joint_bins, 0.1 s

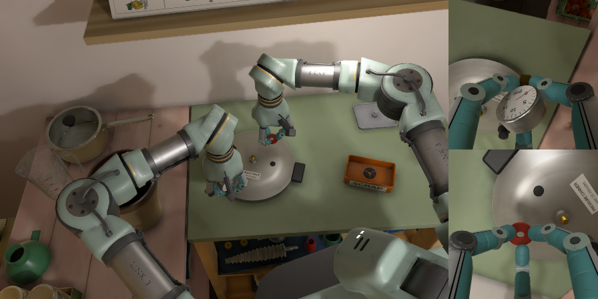R joints 101 12 -101 71 -110 103 135, 580 -51 97, 0 -1 -100, 33 94 0, 18, tips 0 -19 145, 13 8 145, -16 8 145. L joints 104 31 -96 108 -112 106 158, 459 115 121, -1 0 -100, -42 91 1, 15, tips 0 17 146, 13 -6 146, -14 -7 146. Torso joints 248. Base. Camera -18 187 962, 57 -10 -82, -31 -95 -10

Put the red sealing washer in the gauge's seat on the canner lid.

127 123 128 124 128 128 130 6 128 128 128 128 128 128 128 128 128 128 128 128 128 128 128 128 0 128 128 128 128 128 128 128 128 128 128 128 128 128
